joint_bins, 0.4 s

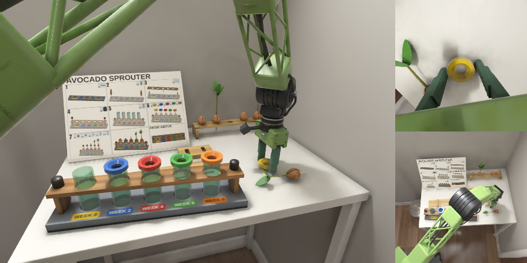R joints 5 53 88 0 39 40, 962 -83 8, 0 0 -100, 71 70 0, 62. Torso joints 680. Base. Camera 310 -217 402, 79 47 -40, 51 -86 -1

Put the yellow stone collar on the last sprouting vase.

128 128 128 129 129 127 101 128 128 128 128
